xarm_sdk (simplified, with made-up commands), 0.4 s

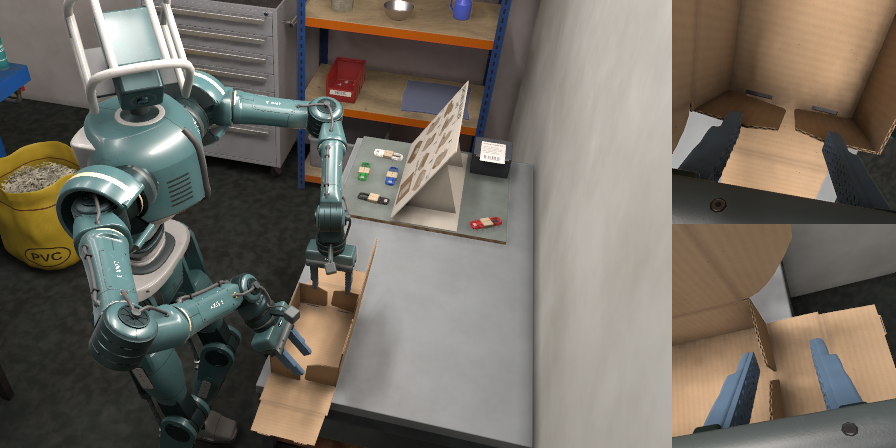R 439 -227 107, 59 -1 -81, -1 -100 0, 44. L 443 27 82, 4 0 -100, -100 0 -4, 70. Base. Camera 673 -1051 1174, -16 76 -63, 97 23 3
right.set_servo_cartesian([438.8, -226.7, 106.5, -180.0, -36.4, -0.6])
right.set_gripper_position(343)
left.set_servo_cartesian([442.6, 27.4, 81.7, -177.6, -0.2, -90.2])
left.set_gripper_position(537)
base.move(0.0, 0.0, 0.0)

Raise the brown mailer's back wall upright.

right.set_servo_cartesian([426.7, -309.8, 98.6, -178.0, -19.3, -0.6])
right.set_gripper_position(419)
left.set_servo_cartesian([441.2, 29.3, 66.1, -180.0, -0.1, -90.2])
left.set_gripper_position(541)
